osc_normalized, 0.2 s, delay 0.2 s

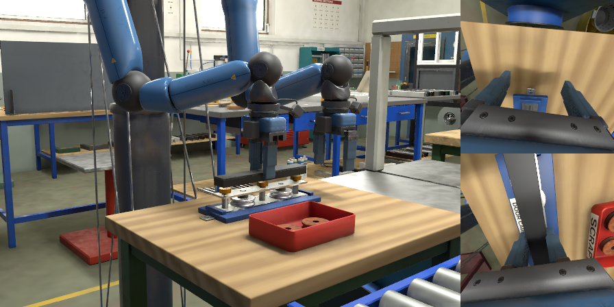R 413 19 962, -1 0 -100, 100 1 -1, 33. L 423 241 959, 0 -1 -100, 99 -10 0, 94. Base. Camera 1235 -698 1191, -78 60 -17, 61 80 0

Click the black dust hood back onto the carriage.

[-0.004, 0.003, -0.014, 0.000, 0.000, 0.000, 0.52, 0.000, 0.000, 0.000, 0.000, 0.000, 0.000, -0.99, 0.000, 0.000, 0.000]
